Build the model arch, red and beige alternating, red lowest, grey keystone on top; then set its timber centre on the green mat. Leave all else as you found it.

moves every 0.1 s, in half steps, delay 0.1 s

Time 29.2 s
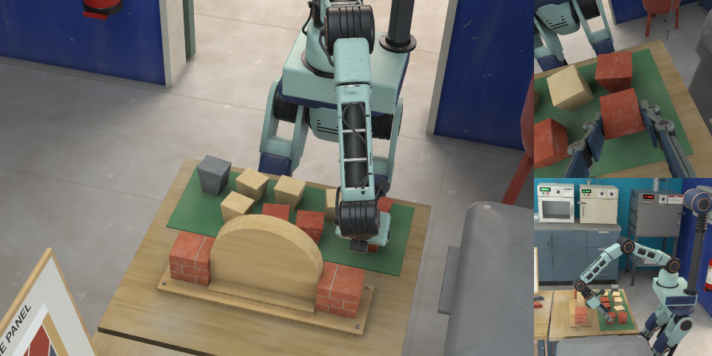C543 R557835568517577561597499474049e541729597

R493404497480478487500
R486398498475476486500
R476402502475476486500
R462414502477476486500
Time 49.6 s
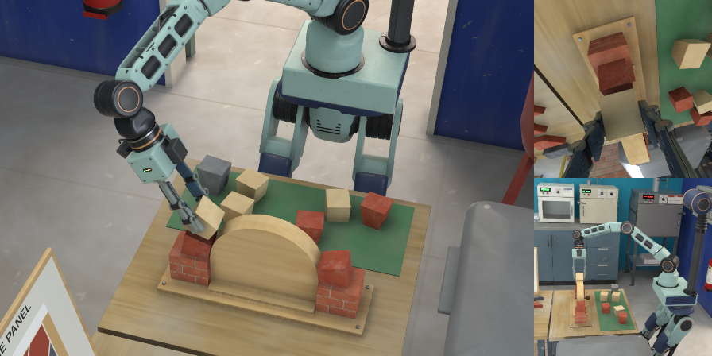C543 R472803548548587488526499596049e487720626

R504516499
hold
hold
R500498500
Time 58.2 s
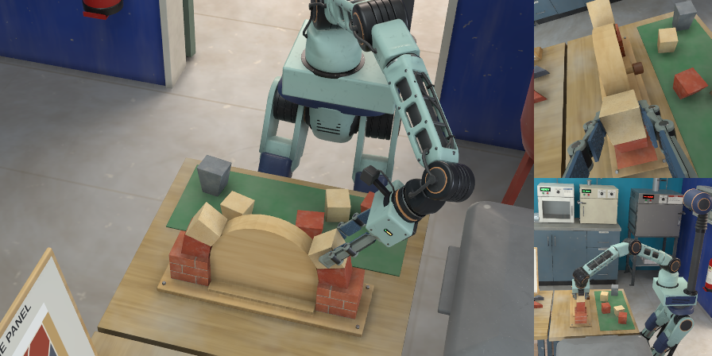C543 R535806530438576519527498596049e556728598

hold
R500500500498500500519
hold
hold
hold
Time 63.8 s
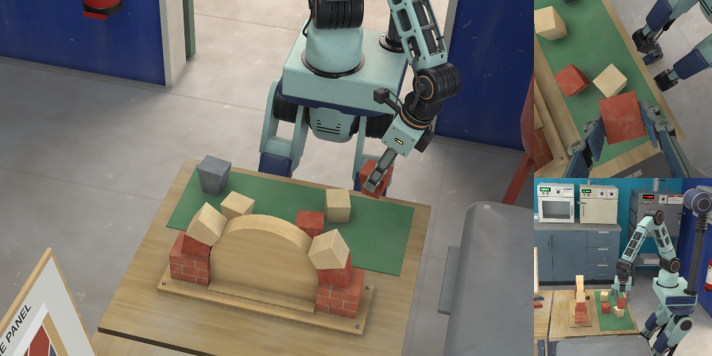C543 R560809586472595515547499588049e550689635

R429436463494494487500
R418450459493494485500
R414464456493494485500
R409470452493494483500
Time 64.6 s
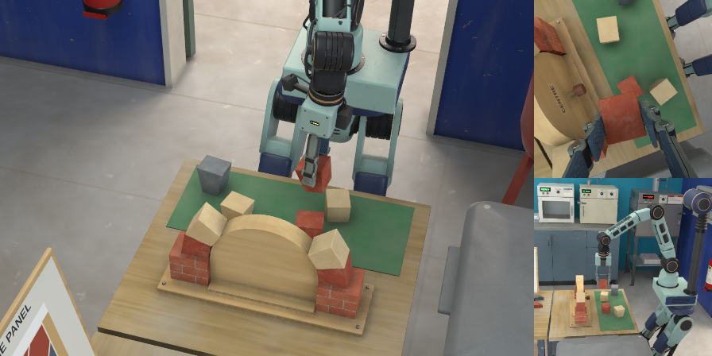C543 R525790568496600505539497592049e534684645

R409474452491494483500
R411476454491494483500
R407474455491494483500
R409476454491494483500
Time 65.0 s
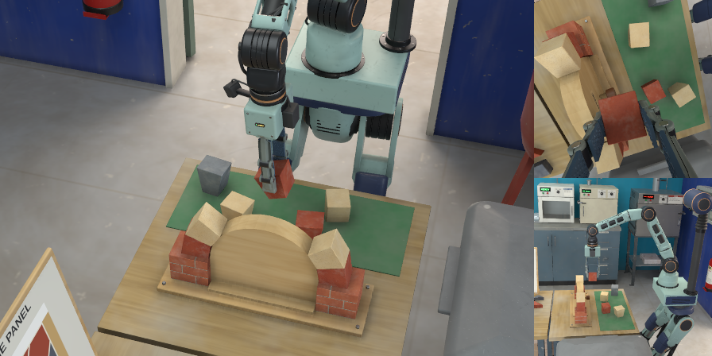C543 R505785558510599500534497594049e523688639

R409480454491494483500
R414490458491494481500
R431514465491494481500
R451536476491494481500
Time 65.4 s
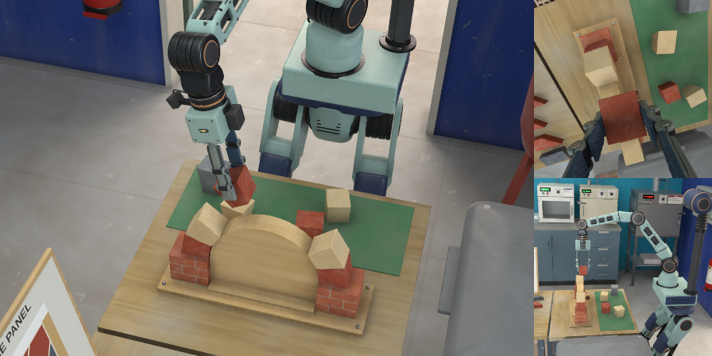C543 R486782548524597495529498596049e508699631

R473544486494494487500
R487538494495496493500
R498522498497498496500
hold
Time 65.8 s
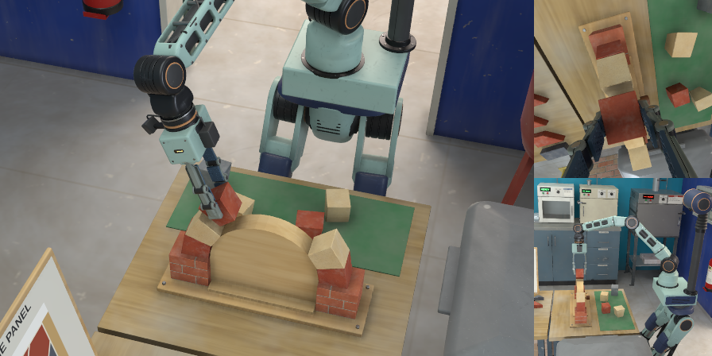C543 R481791545533594492525500597049e499708627

hold
R502510500500502500500
R500520500
R500524502
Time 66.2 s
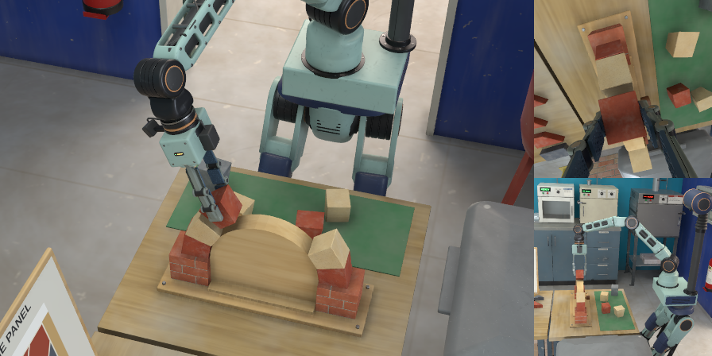C543 R481793545534594491526500597049e498708627

R500518502
R500512500500500502500
R500510500
hold
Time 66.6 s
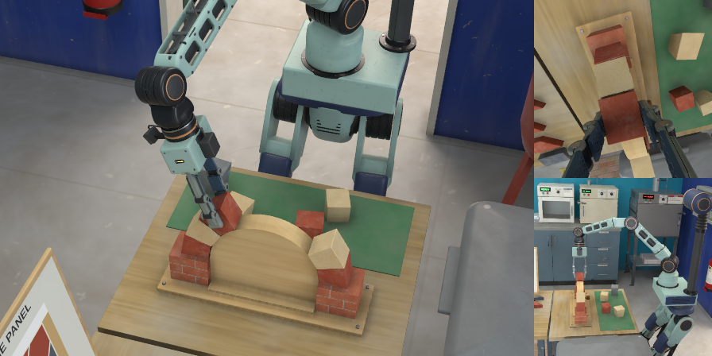C543 R481797545533594492526499597049e498709627

hold
R500502500500500500519
hold
R500500500
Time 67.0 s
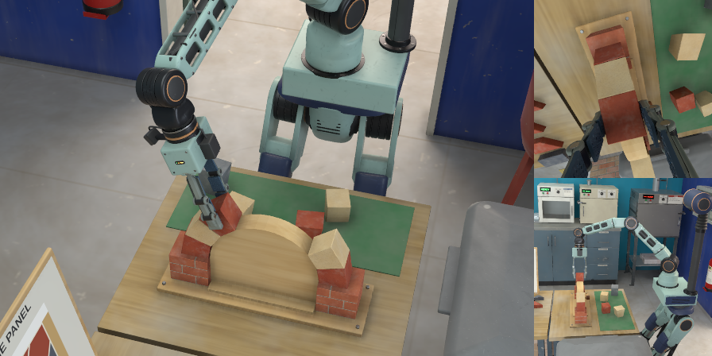C543 R481797546533594491526500597056e498709627

hold
R500496500
R494480501
R487460504
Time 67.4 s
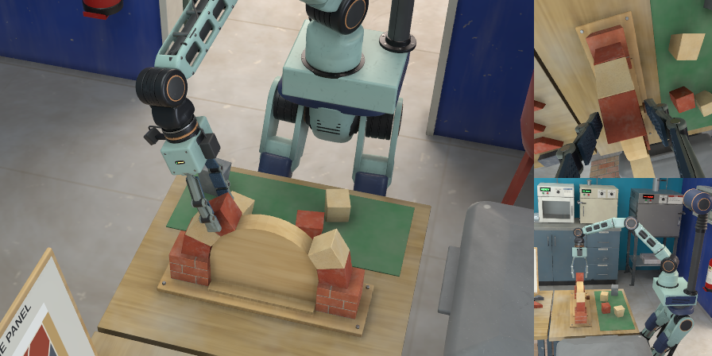C543 R481796546533594492526500597068e498709627

R484438511
R488426516
R506432523500498500500
R530450532
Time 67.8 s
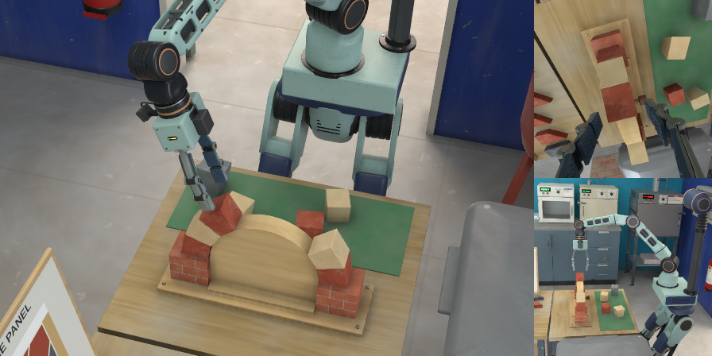C543 R478783548533594491526500597068e499706629

R558478541502496500500
R575500548502494500500
R582522551500492500500
R582538551500492498500
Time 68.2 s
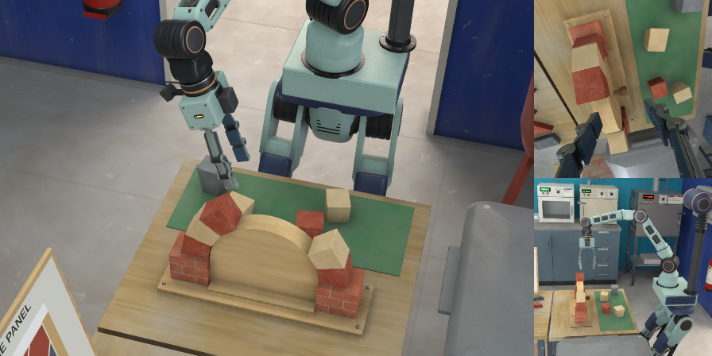C543 R491780557533594493523500597068e506696638

R575552548502492498500
R568562543502492500500
R565570540500492500500
R561574537500494500500
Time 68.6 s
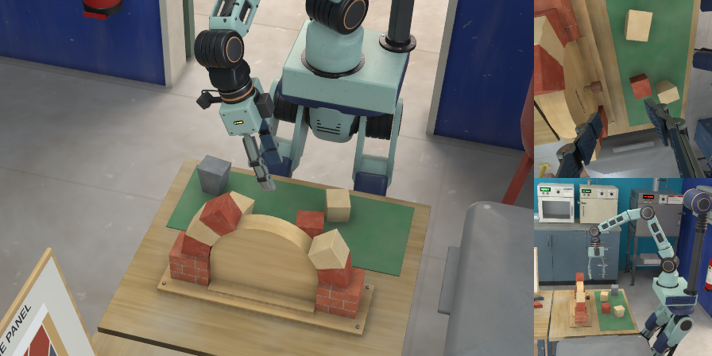C543 R507792567533594494517500599068e513689645

R555580536502494500500
R552584530502494500500
R542584521500496500500
R533580515500496500500
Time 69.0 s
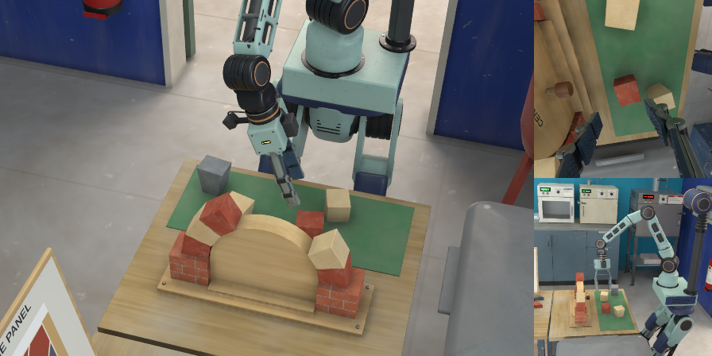C543 R519809574534594496513499599068e514689644

R519562507
R511544502
R504524501
hold
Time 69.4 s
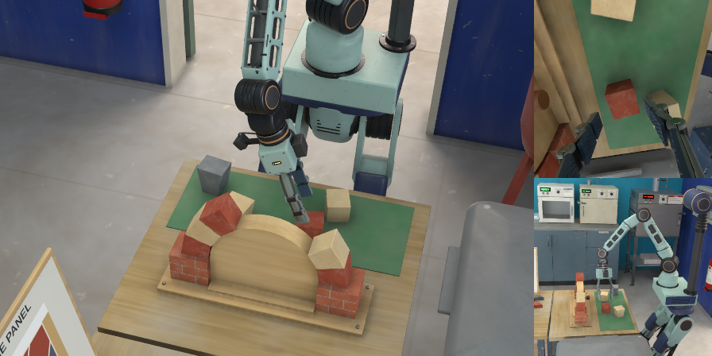C543 R523822576534594497511499599068e511693639

hold
hold
hold
R504518499
R508538501
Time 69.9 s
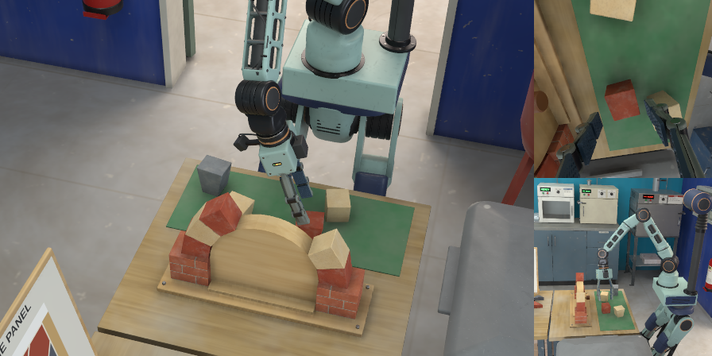C543 R523822576534594497511499599068e511693638

R512554500
R512554500
R510546500
R508532501498502500500
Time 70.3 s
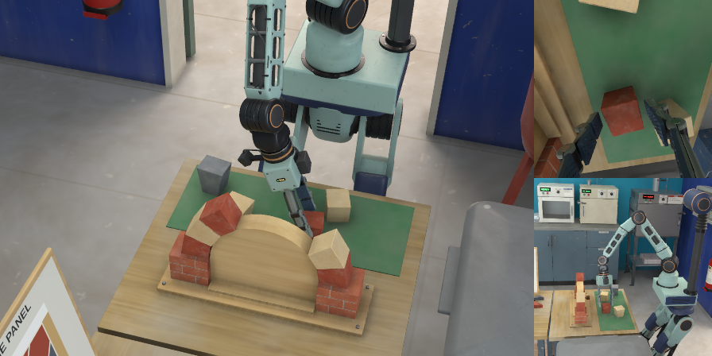C543 R525833576534594497511499599068e508698633

R504516501
hold
hold
R500500498500500500460
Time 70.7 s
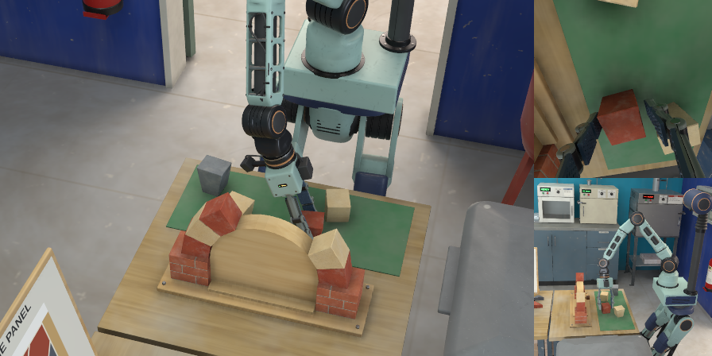C543 R526836576534594496512500599068e506700631

R500500500500500500460
R500500500500500500460
R500500500500500500460
R500500500500500500490
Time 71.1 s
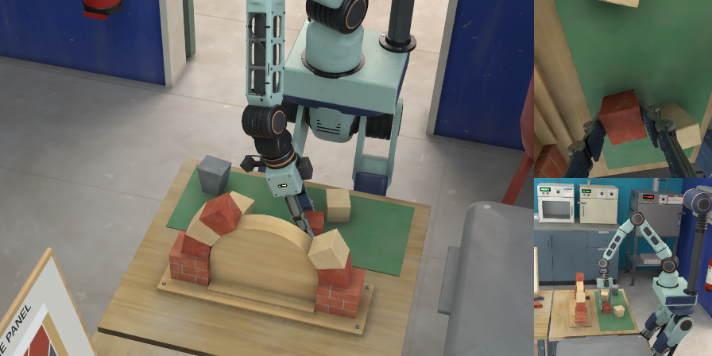C543 R526837576534594496512500599049e506700631

R500500500500500500490
R500496500500500500490
R500478500501500504500
R500456500501502508500
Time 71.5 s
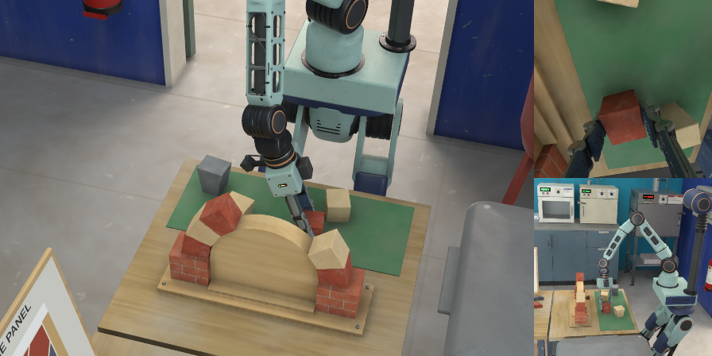C543 R526836576534594496512500599049e506700631

R500428498502502514500
R499408496505504519500
R498398486506504523500
R500396476506504523500
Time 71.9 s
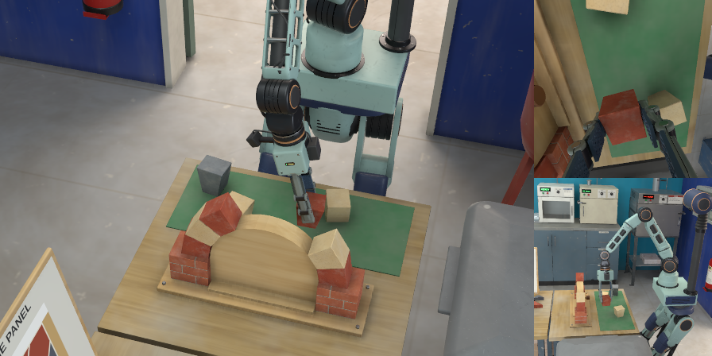C543 R526820575522598498515499599049e517691638

R500402462506506523500
R501408447506506525500
R503418433506504525500
R503428420504504526500
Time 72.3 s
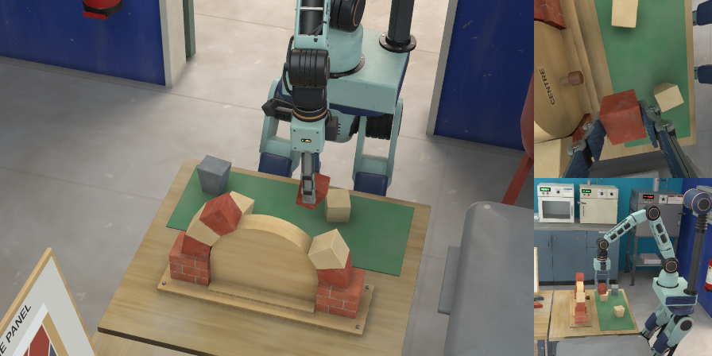C543 R526799566504600501519498598049e529686642

R502440413504506524500
R503446410504506522500
R505454408504504522500
R506464412502504524500
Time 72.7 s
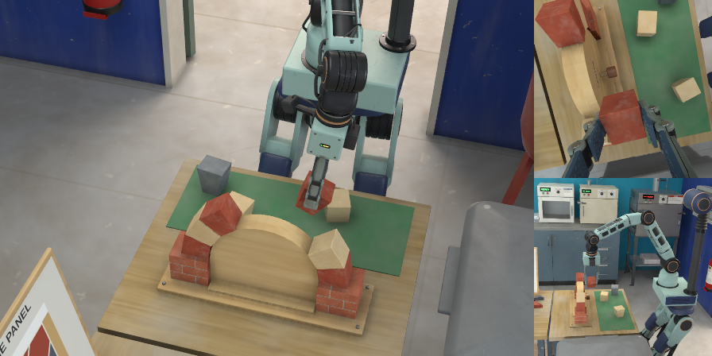C543 R526786547486599506523497597049e534692630

R504494428502504524500
R502522449502504524500
R501538469501504518500
R500536488500502512500
